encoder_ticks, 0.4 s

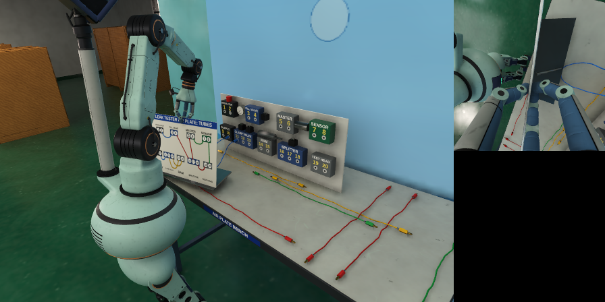R joints -29 13 107 10 71 36, 316 224 310, -31 5 -95, 93 -19 -32, 0, tips 0 -5 146, 9 5 143, 1 8 144. Torso joints 318. Base. Camera -376 -929 738, 58 71 -41, 75 -66 -7
1722,2201,3268,2159,2851,2454,0,0,-5,146,9,5,143,1,8,144,318,0,0,2048

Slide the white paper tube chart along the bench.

1638,2256,3189,2179,2860,2532,50,0,31,115,-25,-15,106,33,-20,99,319,0,0,2048
